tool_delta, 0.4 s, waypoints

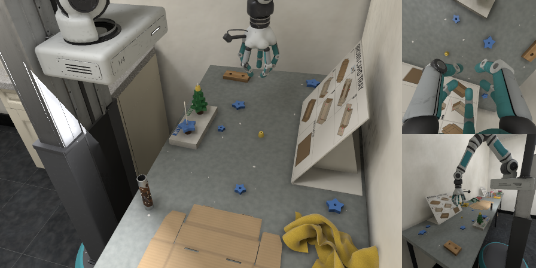R 146 566 1002, 0 100 0, 77 0 64, 48, tips 0 -32 146, 31 -10 146, 19 26 146, -19 26 146, -31 -10 146. Base. Camera 1568, -5 64 77, 100 7 0

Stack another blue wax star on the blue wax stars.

R502494496499500500500i500500500m500500500r499501500l500500500 B522512516
